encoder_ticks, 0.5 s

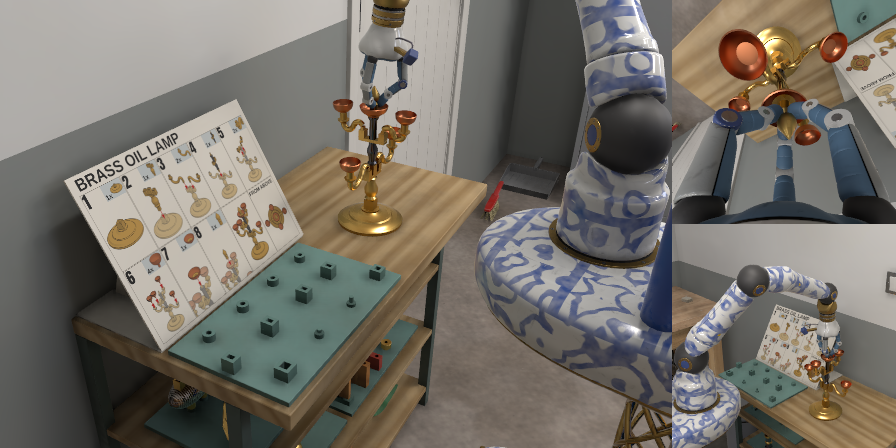R joints 48 35 47 91 -25 60 -32, 556 -123 267, 10 4 -99, 81 57 10, 7, tips 0 -9 143, 11 7 144, -10 7 145. Torso joints 540. Base. Camera -131 945 712, 51 -70 -49, -80 -59 1
2597,2447,2578,3087,1762,2729,1689,7,0,-9,143,11,7,144,-10,7,145,540,0,0,2048

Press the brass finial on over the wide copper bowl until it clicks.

2599,2445,2579,3090,1763,2727,1688,50,0,26,111,-32,-18,90,33,-18,90,541,0,0,2048
